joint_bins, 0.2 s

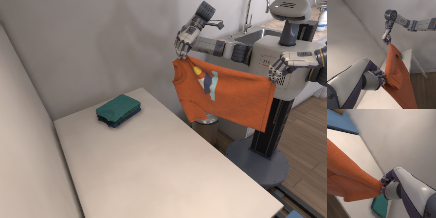R joints 108 63 -57 117 78 -105 34, 466 -310 1174, 17 -22 -96, 98 14 15, 0, tips 8 51 120, 22 54 125, 2 61 128, -13 50 122, -27 51 109. L joints 87 54 -41 120 109 -65 6, 417 87 1173, 17 -43 -89, -34 82 -47, 0, tips 16 -43 124, 22 -55 127, 6 -52 126, -12 -47 122, -28 -49 109. Torso joints 583. Base. Camera 1179 300 1567, -54 -60 -59, -70 71 -8

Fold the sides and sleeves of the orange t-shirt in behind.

141 130 120 136 134 122 138 0 128 128 128 128 128 128 128 128 128 128 128 128 128 128 128 129 132 128 128 137 129 122 0 128 128 128 128 128 128 128 128 128 128 128 128 128 128 128 128 128 128 128
